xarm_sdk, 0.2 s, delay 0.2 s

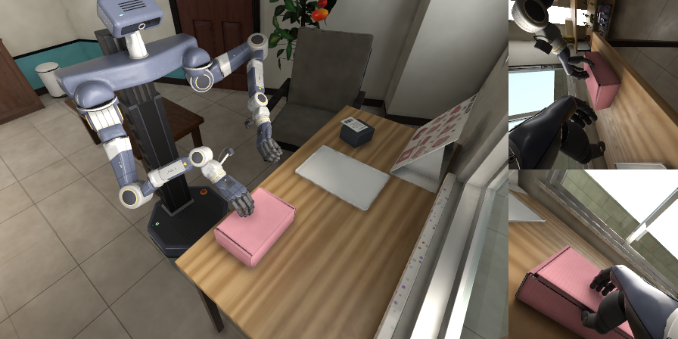R 585 -19 868, 29 3 -96, 95 10 30, 46, tips 15 19 124, 21 78 125, 4 81 125, -12 79 121, -27 78 109. L 528 223 922, 74 21 -64, -27 96 0, 40, tips 15 -19 124, 21 -74 125, 4 -74 125, -12 -75 121, -27 -77 109. Base. Camera 1030 -390 1621, -51 50 -70, 71 70 -2
right.set_servo_cartesian([585.1, -19.5, 867.6, 162.8, 0.1, 95.7])
right.set_gripper_position(405)
right.move_thumb(15.2, 18.9, 123.9)
right.move_index(20.5, 78.4, 125.1)
right.move_middle(3.7, 80.8, 124.9)
right.move_ring(-12.4, 78.9, 121.5)
right.move_little(-27.1, 77.6, 109.2)
left.set_servo_cartesian([528.1, 223.3, 922.3, 180.0, 50.2, -164.5])
left.set_gripper_position(352)
left.move_thumb(15.1, -19.2, 124.3)
left.move_index(21.4, -73.7, 125.1)
left.move_middle(3.9, -74.3, 125.4)
left.move_ring(-12.4, -74.7, 121.4)
left.move_little(-27.4, -76.9, 108.9)
base.move(0.0, 0.0, 0.0)

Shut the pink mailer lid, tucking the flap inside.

right.set_servo_cartesian([583.8, -19.7, 860.1, 165.1, 0.0, 95.7])
right.set_gripper_position(386)
right.move_thumb(15.2, 18.3, 123.7)
right.move_index(20.6, 75.9, 124.7)
right.move_middle(3.7, 76.8, 125.4)
right.move_ring(-12.5, 79.3, 121.6)
right.move_little(-27.0, 73.6, 109.2)
left.set_servo_cartesian([528.4, 223.1, 922.2, 180.0, 50.2, -164.5])
left.set_gripper_position(354)
left.move_thumb(15.3, -18.8, 124.9)
left.move_index(21.1, -73.2, 125.9)
left.move_middle(4.0, -74.4, 125.3)
left.move_ring(-12.4, -74.9, 121.5)
left.move_little(-27.3, -77.0, 108.9)
